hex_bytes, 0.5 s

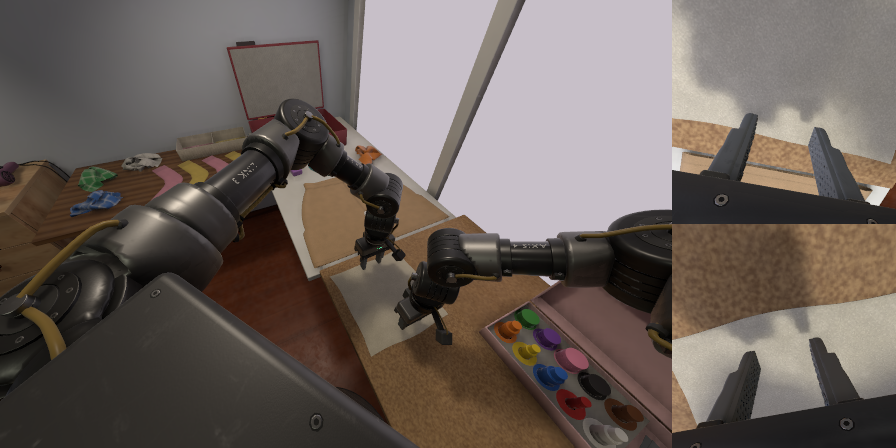R 202 621 224, 0 100 0, -90 0 -43, 45. L 114 622 409, 0 100 -1, -90 -1 -43, 47. Base. Head 30 47. Camera 1464, 0 73 68, 100 0 0

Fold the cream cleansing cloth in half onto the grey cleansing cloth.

8088009237FF80580E96C80B7F9920800800800924800800800800800
